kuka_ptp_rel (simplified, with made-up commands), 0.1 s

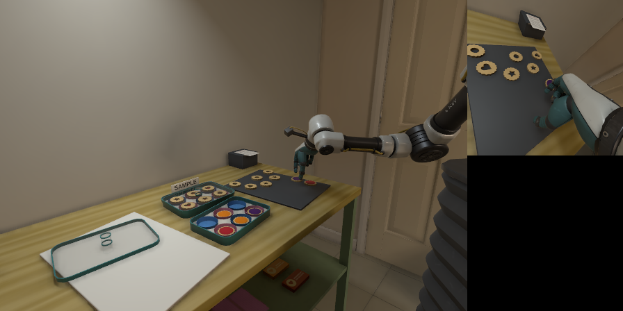R joints -4 43 104 6 -88 91, 389 -527 83, 14 2 -99, 17 -99 0, 39, tips 15 9 125, 15 84 125, 6 43 74, -9 40 66, -21 39 59. Torso joints 430. Base. Camera 480 440 411, 16 -95 -26, -99 -16 -3

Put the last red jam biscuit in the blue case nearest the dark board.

PTP_REL {A1 -3.20, A2 4.25, A3 -0.82, A4 3.55, A5 1.94, A6 2.01}
GRIP(39.4)
